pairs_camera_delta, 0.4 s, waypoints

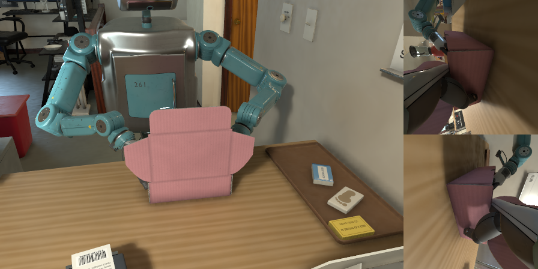R -154 148 914, 11 95 -29, 99 -8 14, 4, tips 15 40 122, 21 58 123, 4 59 124. L 77 134 952, 13 95 -28, 98 -8 18, 4, tips 14 -40 122, 19 -58 123, 4 -59 123. Base. Camera 593, 1 -88 -47

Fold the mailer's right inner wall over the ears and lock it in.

R: position x=+1 y=+17 z=+10 rotation rx=+0.5 ry=-0.2 rz=+0.2 grip=-4 thumb thumb_x=+4 thumb_y=+27 thumb_z=-14 index index_x=-1 index_y=-14 index_z=-6 middle middle_x=+1 middle_y=-8 middle_z=-3 | L: position x=-1 y=+9 z=+5 rotation rx=+0.2 ry=+0.3 rz=+0.0 grip=-4 thumb thumb_x=+6 thumb_y=-27 thumb_z=-13 index index_x=+0 index_y=+14 index_z=-6 middle middle_x=+1 middle_y=+9 middle_z=-4 | base forward=+0 left=+0 turn_left=+0.0
